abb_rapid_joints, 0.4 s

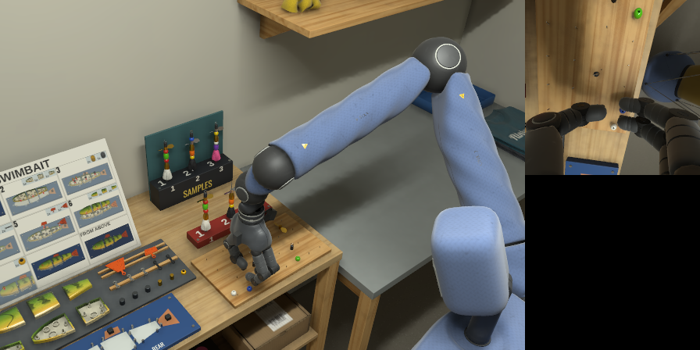R joints 135 11 -112 116 -59 35 6, 578 100 931, 0 -1 -100, -98 -17 0, 16, tips 0 -20 158, 15 19 160, -15 19 160. Torso joints 441. Base. Camera -211 671 1937, 65 -49 -59, -57 -82 5
MoveAbsJ [135.4,10.5,-111.6,115.7,-59.3,34.5,6.0], vmax, fine, tool0;
g_MoveTo 16.4;
Set_thumb [0.0,-20.3,158.4];
Set_index [15.2,18.6,159.8];
Set_middle [-15.2,18.6,159.7];
Set_torso [440.9];
Set_base [0.0,0.0,0.0];

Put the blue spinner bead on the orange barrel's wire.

MoveAbsJ [134.6,9.1,-110.0,117.5,-58.1,33.4,10.0], vmax, fine, tool0;
g_MoveTo 16.5;
Set_thumb [0.0,-20.4,158.4];
Set_index [15.2,18.1,159.9];
Set_middle [-15.2,19.0,159.8];
Set_base [0.0,0.1,0.0];
